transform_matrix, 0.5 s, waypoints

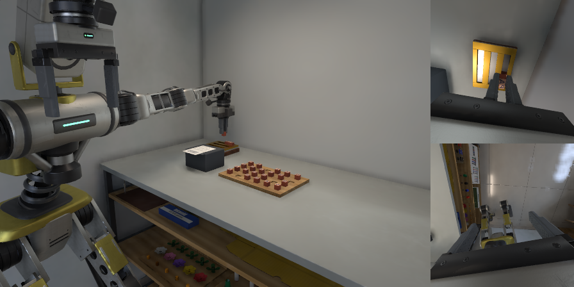R 313 -135 336, 0 0 -100, 0 -100 0, 110. L 135 792 96, 0 -1 -100, 33 94 0, 15. Base. Camera 724 -478 396, -43 87 -25, 89 45 0
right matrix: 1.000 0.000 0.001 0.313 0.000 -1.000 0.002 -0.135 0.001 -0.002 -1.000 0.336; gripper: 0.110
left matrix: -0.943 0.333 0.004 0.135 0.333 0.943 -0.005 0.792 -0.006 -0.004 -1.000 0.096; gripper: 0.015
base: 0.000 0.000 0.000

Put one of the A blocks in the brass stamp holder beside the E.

left matrix: -0.961 0.277 0.001 0.131 0.277 0.961 -0.001 0.801 -0.001 0.000 -1.000 0.075; gripper: 0.000
